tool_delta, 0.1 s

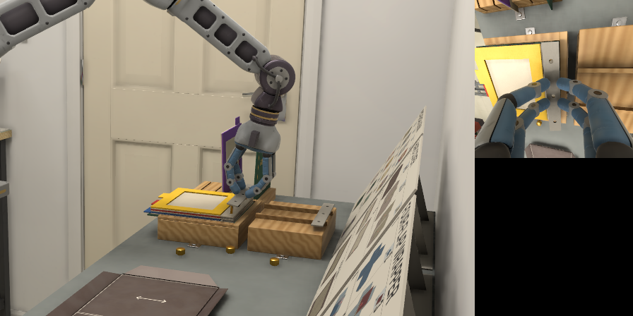R 33 384 1506, -20 98 5, 94 20 -27, 9, tips 19 -13 145, 18 12 145, -18 13 146, -18 -14 146. Camera 1304, 1 21 98, 100 -4 0

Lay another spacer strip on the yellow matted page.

R500494501500500500491t500504499i500491497m500491496r500512495
